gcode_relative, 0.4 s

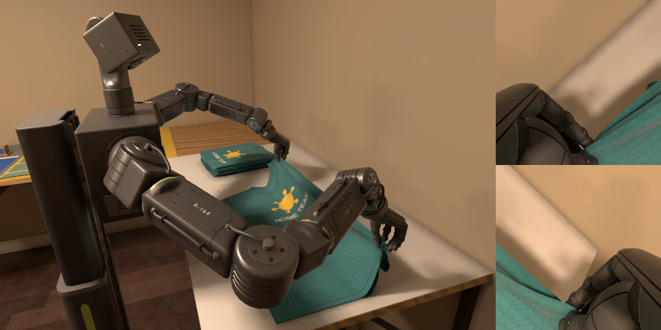R 596 -310 136, 0 -1 -100, 100 -1 0, 0, tips 13 30 105, 18 43 106, 1 43 105, -10 38 103, -24 40 92. L 609 305 136, 0 -1 -100, -100 -1 0, 2, tips 12 -27 105, 18 -42 105, 3 -41 107, -10 -38 103, -23 -40 92. Base. Camera 109 -819 601, 28 89 -37, 95 -31 -5

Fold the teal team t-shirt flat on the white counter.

T1 G91 G1 X-28.9 Y0.5 Z32.3 A0.0 B0.0 C0.0 S0.0
T2 G91 G1 X-28.6 Y0.1 Z32.4 A0.0 B0.0 C0.0 S0.0
